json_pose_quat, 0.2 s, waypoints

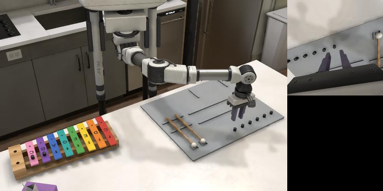R 673 448 91, 1 -2 -100, 30 -96 2, 30. Base. Camera 1746 -129 1041, -80 11 -59, 14 99 0
{"arm": {"position": [0.673, 0.448, 0.091], "rotation": [0.009, 0.989, 0.150, 0.003], "gripper": 0.030}, "base": [0.000, 0.000, 0.000]}

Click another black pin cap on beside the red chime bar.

{"arm": {"position": [0.673, 0.453, 0.066], "rotation": [0.007, 0.989, 0.150, 0.005]}}
